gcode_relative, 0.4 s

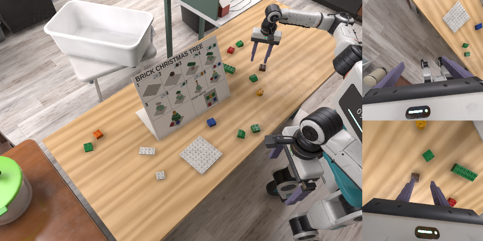R 214 -586 59, 0 0 -100, 93 -37 0, 54. L 420 132 289, 0 0 -100, 0 -100 0, 128. Base. Camera 738 400 1001, -7 -57 -82, -99 13 0

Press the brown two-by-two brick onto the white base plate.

T1 G91 G1 X-6.2 Y3.3 Z-6.4 A-0.2 B-0.3 C0.2 S53.9
